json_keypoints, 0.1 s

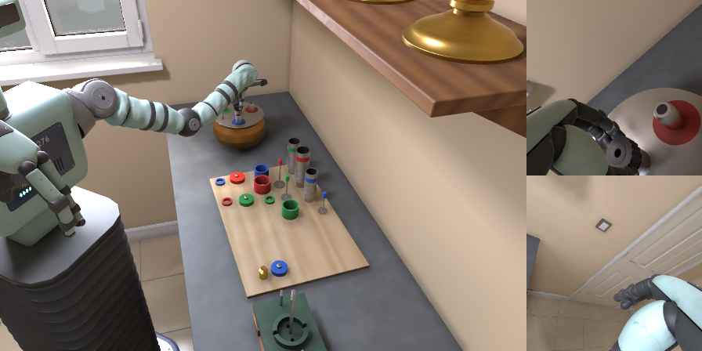R 497 -261 632, 0 0 -100, 100 0 0, 81, tips 13 -10 103, 18 89 104, 3 90 105. L 160 805 151, 0 0 -100, 79 -61 1, 27, tips 13 -20 104, 20 -60 105, 5 -59 105. Base. Camera 841 -446 920, -33 71 -62, 91 42 0
{"right": {"points": [496.7, -260.5, 751.9, 446.6, -260.7, 631.9, 547.2, -260.8, 632.0], "thumb": [12.6, -10.3, 103.3], "index": [17.8, 89.0, 104.3], "middle": [3.4, 89.6, 105.3]}, "left": {"points": [159.2, 805.1, 270.8, 178.2, 790.2, 150.9, 140.8, 818.8, 150.7], "thumb": [12.6, -19.8, 104.2], "index": [20.1, -59.5, 105.4], "middle": [5.3, -59.2, 104.5]}, "base": [0.0, 0.0, 0.000]}

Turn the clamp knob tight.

{"right": {"points": [496.3, -260.7, 752.0, 446.2, -260.8, 632.0, 546.8, -260.9, 632.1]}, "left": {"points": [158.7, 805.1, 270.0, 165.7, 790.8, 150.0, 151.2, 819.3, 150.0], "thumb": [13.6, -31.2, 101.7], "index": [19.0, -51.9, 104.3], "middle": [5.2, -54.4, 102.9]}}
